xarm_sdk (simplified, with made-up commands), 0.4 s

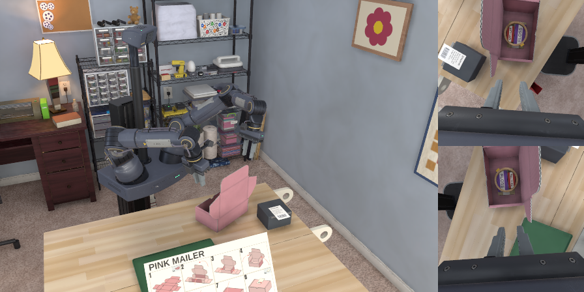R 569 -160 273, 0 23 -97, 100 0 0, 20. L 569 159 273, 0 -22 -97, -100 0 0, 30. Base. Camera 1508 -1100 1120, -59 66 -46, 74 67 1
right.set_servo_cartesian([569.3, -159.9, 272.7, -179.9, -13.4, 90.2])
right.set_gripper_position(157)
left.set_servo_cartesian([568.6, 159.0, 273.1, 180.0, -13.0, -90.1])
left.set_gripper_position(233)
base.move(0.0, 0.0, 0.0)

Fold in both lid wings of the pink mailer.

right.set_servo_cartesian([598.7, -152.0, 245.4, -179.0, -13.0, 90.0])
right.set_gripper_position(235)
left.set_servo_cartesian([599.2, 155.3, 245.9, 178.6, -12.7, -89.7])
